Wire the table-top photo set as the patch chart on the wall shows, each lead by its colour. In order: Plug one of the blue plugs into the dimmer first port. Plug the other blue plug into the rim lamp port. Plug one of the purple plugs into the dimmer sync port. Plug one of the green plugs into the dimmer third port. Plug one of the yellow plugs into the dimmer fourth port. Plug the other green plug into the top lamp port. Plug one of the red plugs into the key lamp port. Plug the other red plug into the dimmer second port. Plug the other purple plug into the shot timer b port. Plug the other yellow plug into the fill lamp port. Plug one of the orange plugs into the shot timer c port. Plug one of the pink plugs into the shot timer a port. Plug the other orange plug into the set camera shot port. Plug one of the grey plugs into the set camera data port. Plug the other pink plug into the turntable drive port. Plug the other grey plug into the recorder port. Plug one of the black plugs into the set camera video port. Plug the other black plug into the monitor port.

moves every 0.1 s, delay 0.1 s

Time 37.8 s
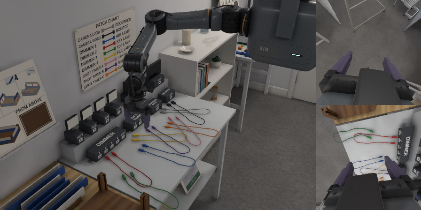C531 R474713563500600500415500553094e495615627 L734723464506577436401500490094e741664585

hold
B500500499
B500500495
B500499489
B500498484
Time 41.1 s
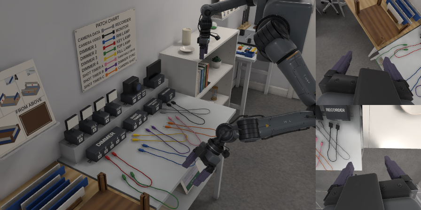C531 R577713766500600500537500593094e639615757 L524723493438577482472500596094e648664508

B498494424
B498494427
B498494429
B498494432
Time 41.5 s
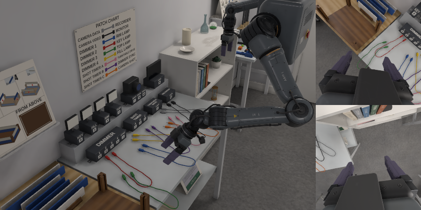C531 R617713778500600500558500582094e675615754 L502723525436577497496500600094e625664510

B498494435
B498495438
B498495442
B499495447
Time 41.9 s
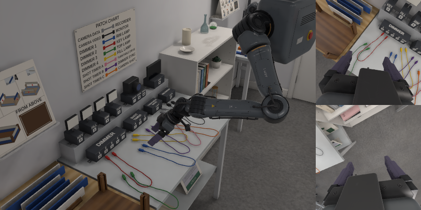C531 R652713780500600500573500569094e706615745 L489723555437577510516500599094e607664516

B499496451
B499496455
B499496459
B499497464
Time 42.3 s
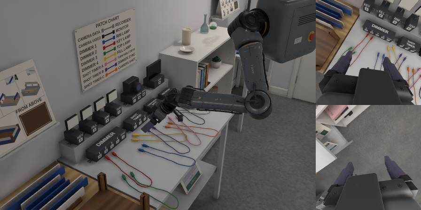C531 R679713778500600500582500557094e727615734 L484723579439577519530500595094e594664524

B499498469
B499498474
B500498479
B500498485
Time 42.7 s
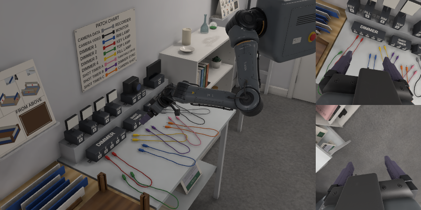C531 R694713774500600500587500549094e739615726 L482723594441577525539500592094e586664529

B500499490
B500500495
hold
hold
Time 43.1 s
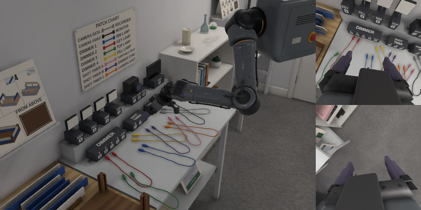C531 R699713773500600500588500547094e743615722 L482723598441577526541500591094e584664531

hold
hold
R500501500
R500504500e500504500 L500504500e500504500
R500511500e500511500 L500511500e500511500
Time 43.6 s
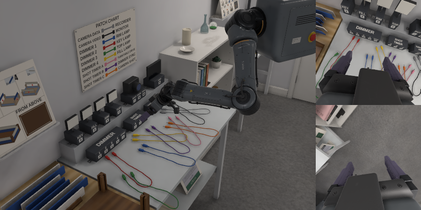C531 R699713773500600500588500547094e743615723 L482723598441577526541500591094e584664531

R500518500e500518500 L500518500e500518500
R500523500e500521500 L500523500e501522501
R500525500e499522500 L500526500e501522501
R500522500e500521500 L500523500e501521501
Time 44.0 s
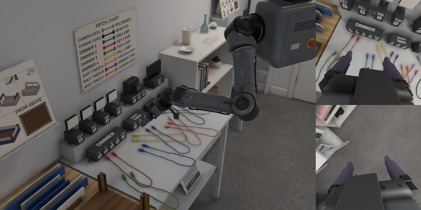C531 R699722773500600500588500547094e743622723 L482732598441577526541500591094e584672532

R500520500e500520500 L500519500e500520500
R500520500e500520500 L500520500e500520500
R500520500e500520500 L500521500e500520500
R500519500e500519500 L500519500e500519500
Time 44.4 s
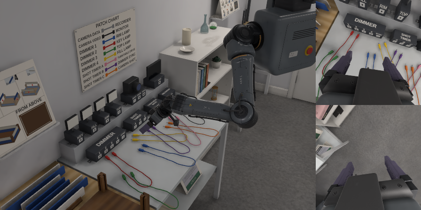C531 R699732773500600500588500547094e743632723 L482742598441577526541500591094e584681532

R500518500e500519500 L500518500e500519500
R500518500e500519500 L500518500e500519500
R500519500e500519500 L500519500e500519500
R500517500e500518500 L500517500e499518499
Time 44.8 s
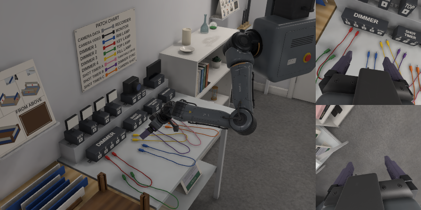C531 R699740773500600500588500547094e743640723 L482750598441577526541500591094e584689532

R500512500e501517499 L500512500e498517498
R500505500 L500505500
R500501500
hold
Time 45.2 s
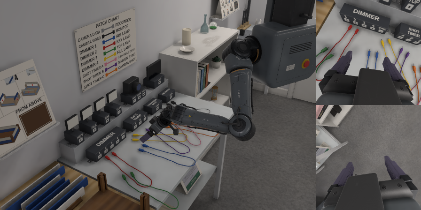C531 R699744773500600500588500547094e743647722 L482754598441577526541500591094e584696531

hold
hold
L499510505500501500460
L498520509500503500460
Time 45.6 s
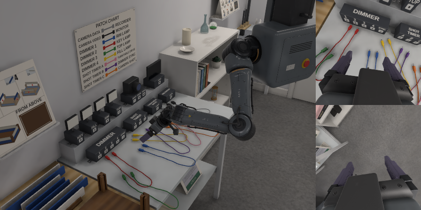C531 R699744773500600500588500547094e743647723 L482754598441577526541500591094e584696531

L498530509500502500460
L499536505
L498530503500500500460
L496520503500500500462
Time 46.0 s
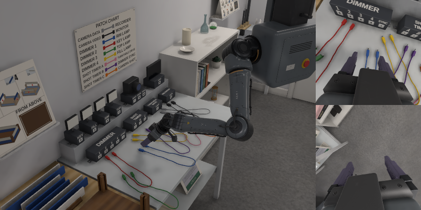C531 R699744773500600500588500547094e743647723 L481768602442577528543500590057e583700536

L493511503
L493506504
L495503502
hold
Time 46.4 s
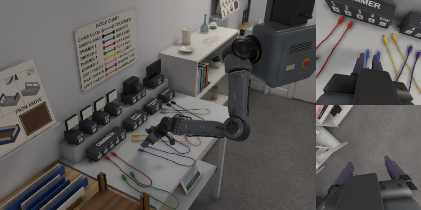C531 R699744773500600500588500547094e743647723 L478773603442577528543500590026e580703539

hold
hold
L497508502
L493515503500499500500
L493516504
